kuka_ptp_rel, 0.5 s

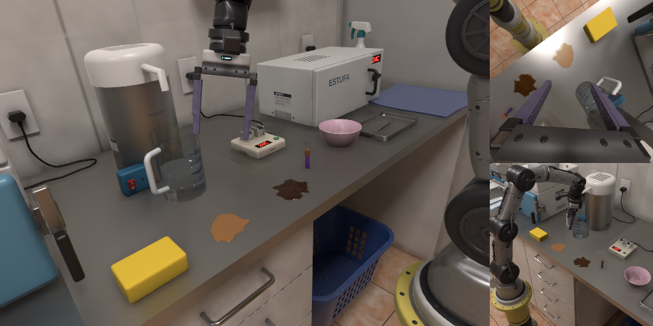R joints 1 12 14 88 16 67 33, 420 54 169, -1 25 -97, 64 75 18, 80. Camera -38 365 374, 70 -55 -45, -65 -76 -8

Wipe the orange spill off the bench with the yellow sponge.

PTP_REL {A1 -3.71, A2 -2.61, A3 4.14, A4 7.37, A5 12.25, A6 -7.81, A7 13.20}
